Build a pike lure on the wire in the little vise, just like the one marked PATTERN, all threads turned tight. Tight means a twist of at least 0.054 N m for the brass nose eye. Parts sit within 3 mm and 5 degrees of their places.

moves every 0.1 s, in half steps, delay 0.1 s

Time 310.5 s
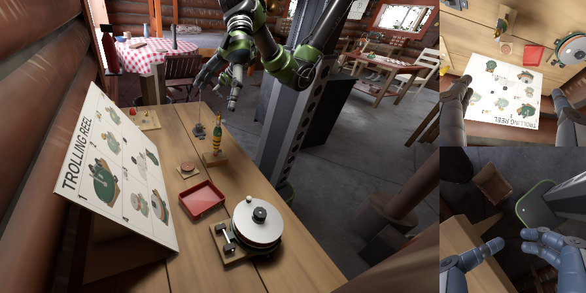C536 R515609514501599513600500497024t500479629i512520631m488520631e556542584 L500548375464590477557501418126t500575645i512426647m488426647e573547431

hold
hold
hold
hold
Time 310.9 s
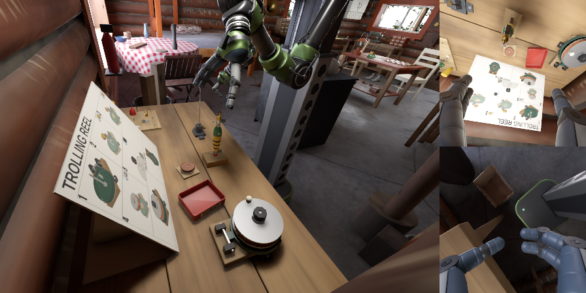C536 R515609515500599514600500497024t500479629i512520631m488520631e554542590 L500549376464591477558502418126t500575645i512426647m488426647e572547437

hold
hold
hold
hold
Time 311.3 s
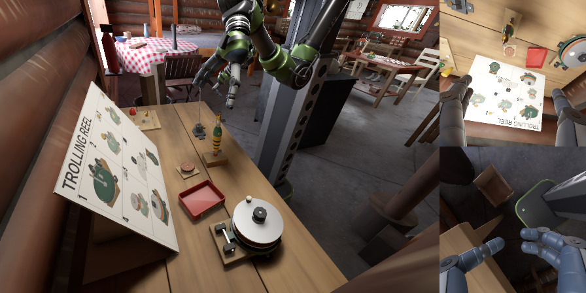C536 R515609516500599514600500497024t500479629i512520631m488520631e554542590 L499548377464591477557502418126t500575645i512426647m488426647e572547437

hold
hold
hold
hold
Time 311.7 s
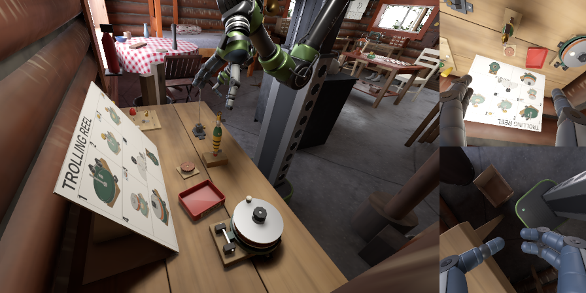C536 R515609516500599514600500497024t500479629i512520631m488520631e554542590 L499549377464591477557502418126t500575645i512426647m488426647e572546437

hold
R494494497499504501500 L511498497499498501500
R484486493497508500500 L521496490499496501500
R466472486496514501500 L543494478499492504500
